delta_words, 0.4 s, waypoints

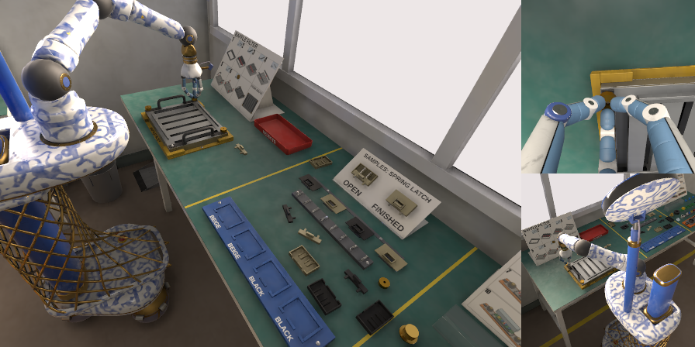R -268 616 1238, 1 100 0, -2 0 -100, 7, tips 0 -13 147, 9 7 146, -10 5 146. Base. Camera 677, 4 66 75, 100 -6 0

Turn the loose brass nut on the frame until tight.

R left 1 up 4 ccw 29 open 29t500489500i512507501m485509501 B500500500
